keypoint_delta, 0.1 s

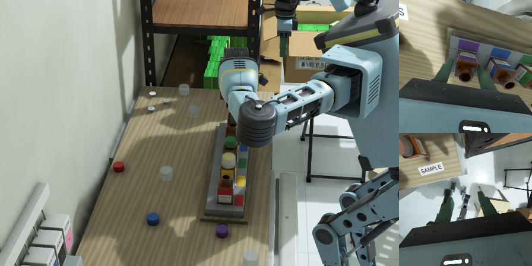R 281 922 1918, 1 100 0, 11 0 99, 56. L 100 1012 1608, 0 100 0, -12 0 -99, 56. Base. Camera 1102, 0 55 83, 100 1 0

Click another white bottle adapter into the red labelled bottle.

L500494500500500500500500500 B500500500
